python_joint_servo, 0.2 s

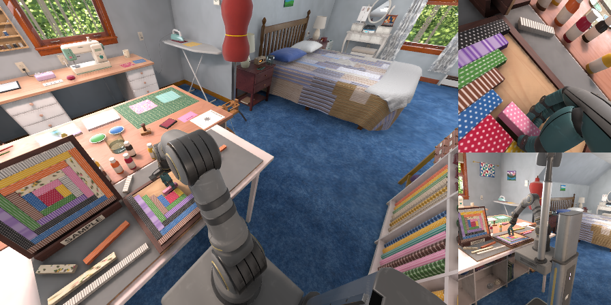R joints 10 27 1 104 5 36 -15, 481 -48 41, -40 -1 -92, 92 4 -40, 18, tips 13 24 104, 20 55 105, 5 55 105. Torso joints 553. Base. Camera -4 99 670, 49 -52 -70, -73 -69 0
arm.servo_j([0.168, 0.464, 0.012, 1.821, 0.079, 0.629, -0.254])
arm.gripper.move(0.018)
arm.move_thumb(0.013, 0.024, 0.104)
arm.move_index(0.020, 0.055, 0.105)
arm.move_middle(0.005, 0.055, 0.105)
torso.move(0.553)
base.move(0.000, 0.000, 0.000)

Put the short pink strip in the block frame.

arm.servo_j([0.149, 0.450, 0.012, 1.852, 0.074, 0.609, -0.233])
arm.gripper.move(0.003)
arm.move_thumb(0.014, 0.033, 0.102)
arm.move_index(0.019, 0.051, 0.104)
arm.move_middle(0.005, 0.050, 0.104)
